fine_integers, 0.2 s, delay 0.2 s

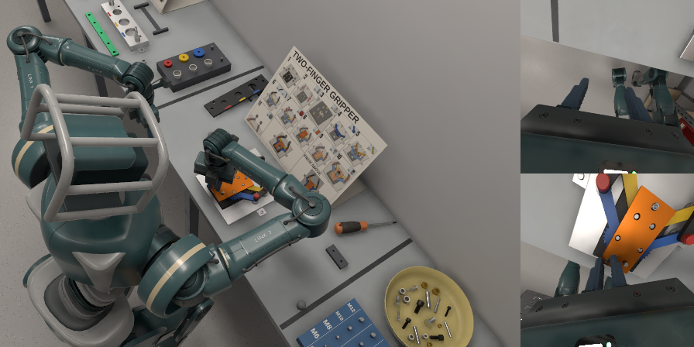R 353 -30 850, 0 0 -100, 42 -91 0, 14. L 325 225 906, 0 0 -100, -26 -97 0, 65. Base. Camera -166 -463 1995, 47 27 -84, 65 -75 13
35259,-3027,84979,-30637,-6796,47,1360,32529,22543,90619,31137,-4111,9,6516,0,0,0

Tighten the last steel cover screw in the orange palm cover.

35269,-3028,84990,-25311,-18567,68,0,32535,22543,90618,31135,-4109,9,6516,-3,8,1
